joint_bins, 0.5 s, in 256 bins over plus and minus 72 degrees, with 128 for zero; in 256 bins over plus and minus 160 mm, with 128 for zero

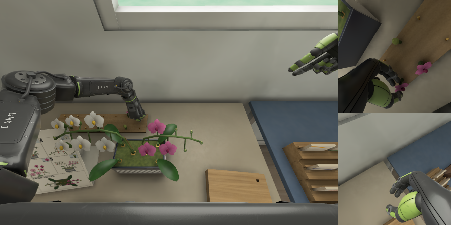R joints 119 75 -93 103 -84 100 -84, 431 -367 435, -2 55 -83, 44 -74 -50, 25, tips 15 27 124, 23 67 125, 6 67 125, -10 40 66, -21 39 60. L joints 83 26 -121 67 -66 54 22, 545 160 58, 51 -26 -82, 84 -1 54, 17, tips 15 -31 124, 23 -63 126, 7 -62 125, -10 -40 66, -22 -39 60. Torso joints 445. Base. Head 0 54. Camera 96 -2 684, 58 0 -81, 0 -100 0

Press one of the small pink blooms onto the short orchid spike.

128 128 128 128 128 128 128 66 128 128 128 128 128 128 128 128 128 128 128 128 128 128 128 128 128 128 128 128 128 128 6 128 122 128 128 136 128 128 135 129 128 128 128 128 128 128 128 128 128 128 128 128
